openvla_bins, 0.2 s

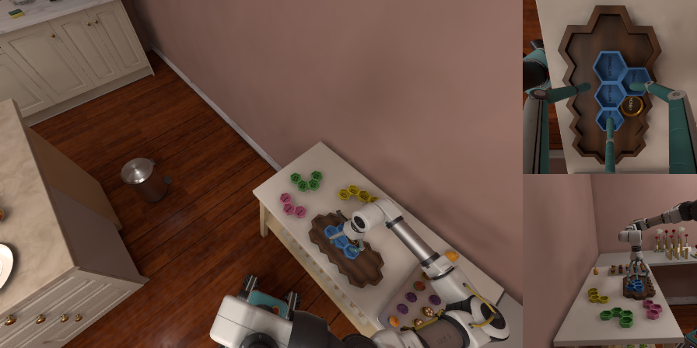R 366 299 1025, 1 52 86, 98 -16 8, 83, tips 0 -47 199, 41 25 199, -41 25 199. Base. Camera 1088, -1 -52 -85

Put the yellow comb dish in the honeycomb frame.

128 127 125 128 128 128 127 128 127 128 128 128 128 128 128 128 128 128 128
